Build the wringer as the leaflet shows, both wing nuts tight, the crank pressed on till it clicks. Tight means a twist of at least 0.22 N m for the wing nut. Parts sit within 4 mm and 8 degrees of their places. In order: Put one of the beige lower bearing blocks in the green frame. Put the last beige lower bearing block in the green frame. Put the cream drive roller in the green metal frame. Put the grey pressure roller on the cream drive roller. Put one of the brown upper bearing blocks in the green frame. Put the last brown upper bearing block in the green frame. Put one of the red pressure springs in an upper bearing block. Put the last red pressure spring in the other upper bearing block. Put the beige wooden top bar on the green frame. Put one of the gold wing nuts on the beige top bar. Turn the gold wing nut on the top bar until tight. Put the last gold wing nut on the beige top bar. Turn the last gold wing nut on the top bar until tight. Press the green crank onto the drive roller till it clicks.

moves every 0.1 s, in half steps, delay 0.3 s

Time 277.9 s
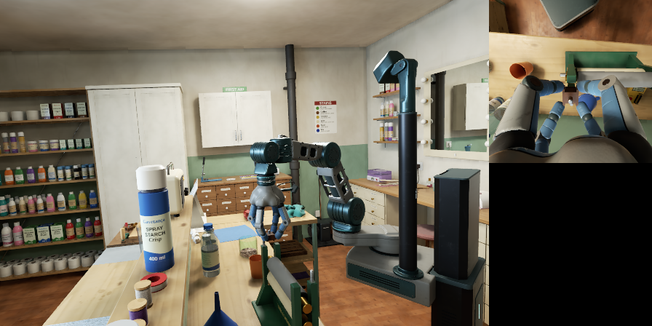C505 R516578470500600500448500414040t500470657i530500657m500530657r470500657e574521512

R502526501i489502496r510502496
R500530500i489502496r510502496
R499530502i489502496r510502496
R499528502i489502496r510502496
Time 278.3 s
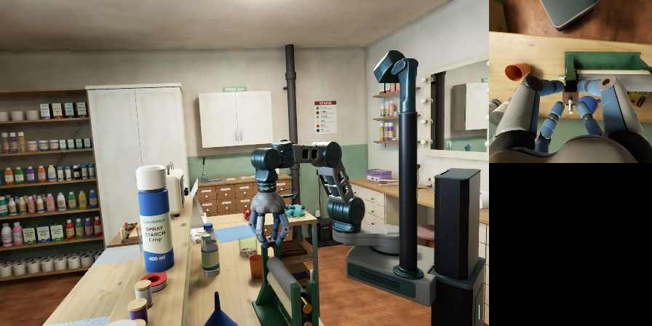C505 R516583469500600500449500414040t500470657i530500657m500530657r470500657e574520512

R502526501i489502496r510502496
R502522501i489502496r510502497
R500516500i489502496r510502497
R500510500i489502496r510502496
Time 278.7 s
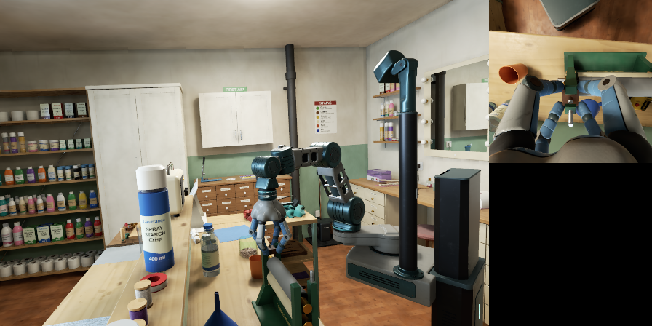C505 R516590469500600500449500414040t500470657i530500657m500530657r470500657e574521512

R500506500i489502496r510502496
Ri489502496r510502496
Ri489502496r510502496
Ri489502496r510502496
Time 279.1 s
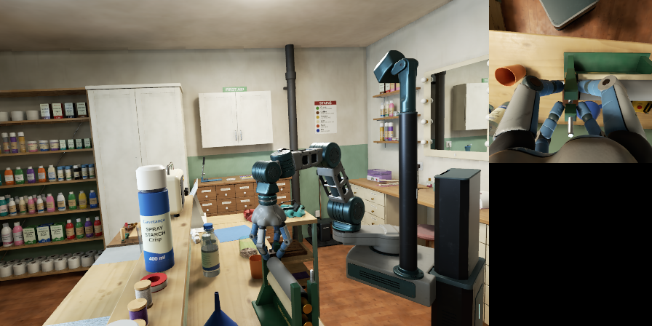C505 R516593469500600500449500414040t500470657i530500657m500530657r470500657e574521512

Ri489502496r510502496
Rt500504499i493501498m500493498r507501498
Rt500501500i498500500m500498500r502500500
Rt500498500i502500500m500502500r498500500
R500500500t500496500i503500500m500503500r496500500
Rt500493500i507500500m500507500r493500500
Rt500492500i508500500m500508500r492500500
Ri506500500m500506500
Rt500498500r497500500
hold
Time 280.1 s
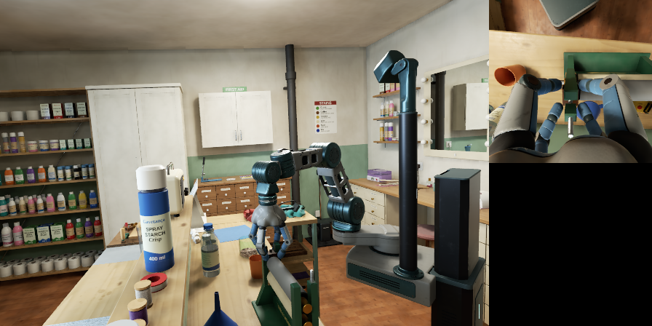C505 R516593469500600500449500414052t500464658i535500657m500535657r465500658e574521512

hold
R500496500
R500488500
R500474500
R500458500
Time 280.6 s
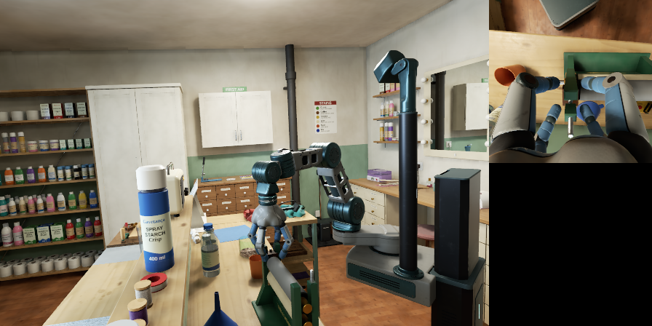C505 R516593469500600500449500414060t500461658i540500657m500539657r461500658e574521512

R501440503
R501428509499500502500
R506428525494502513500
R512438546487502525500
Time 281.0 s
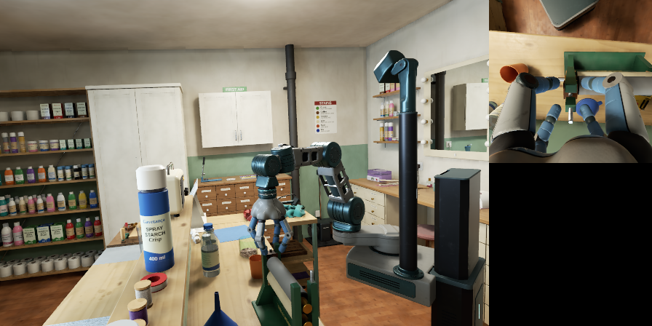C505 R516586469500600500449500414060t500461658i540500657m500539657r461500658e574520512

R520456574482502536500
R521474594480502540500
R522486604488504530500
R521492606501504515500
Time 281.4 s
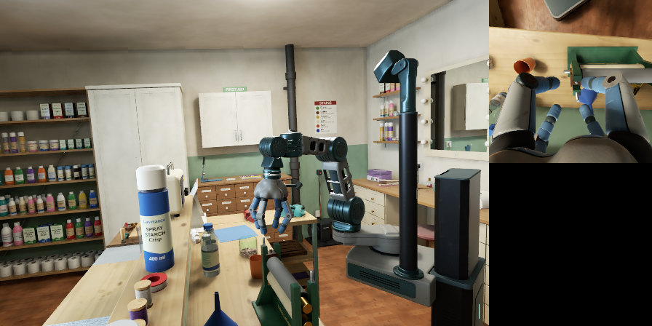C505 R517572476487599494448488415060t500461658i540500657m500539657r461500658e582516518

R519496608509504505500
R518496609513506500500
R518496611515506501500
R514496608515506499500
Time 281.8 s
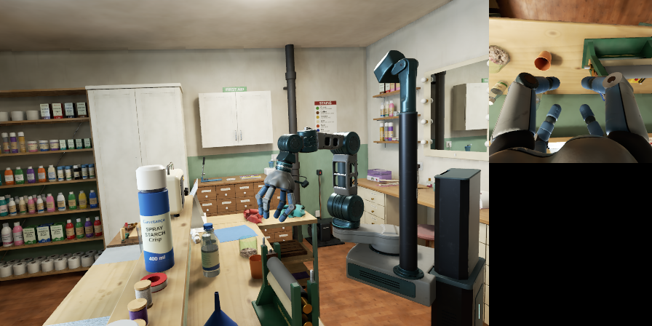C505 R521569498469594489450474417060t500461658i540500657m500539657r461500658e602513540

R510496609513506500500
R509496611513506500500
R511496611512506502500
R514496608512506502500
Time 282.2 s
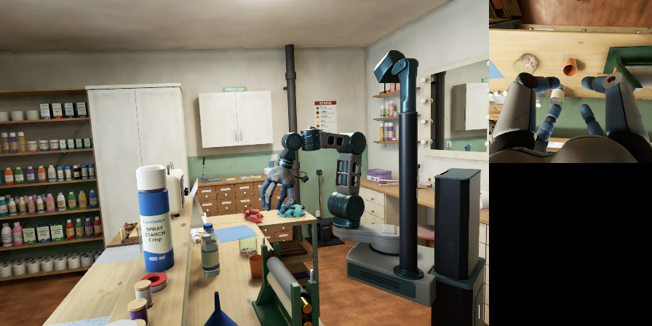C505 R525568521468595498447481417060t500461658i540500657m500539657r461500658e611513547

R518496609513506500500
R523498609513506500500
R526498606511506497500
R528496604509506497500
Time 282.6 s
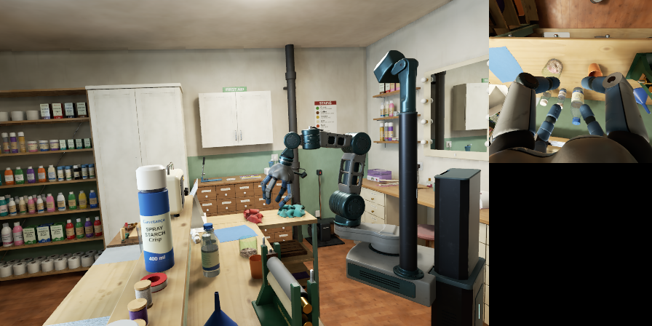C505 R527567545467594507444486418060t500461658i540500657m500539657r461500658e618514550

R526496593507504498500
R522498579506504502500
R514498558
R509498537503502503500
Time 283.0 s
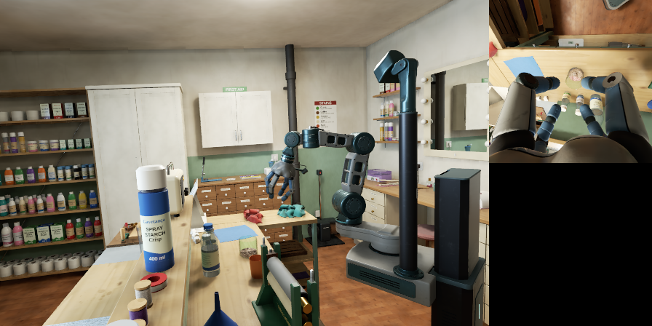C505 R533567567469594515441493419060t500461658i540500657m500539657r461500658e623514552

hold
R503500505
R500500500500500500500
hold
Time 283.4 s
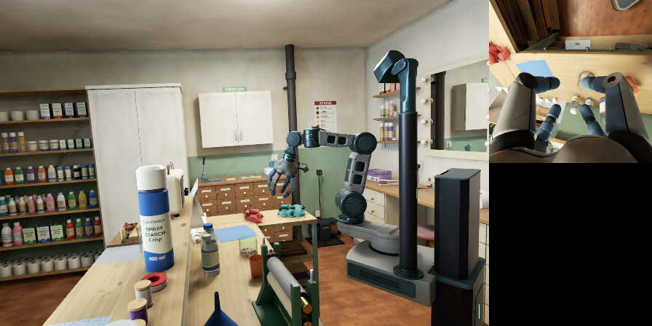C505 R536566578467593517440494420060t500461658i540500657m500539657r461500658e626514554

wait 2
B501500496
B504500490
B507500482
B510500475
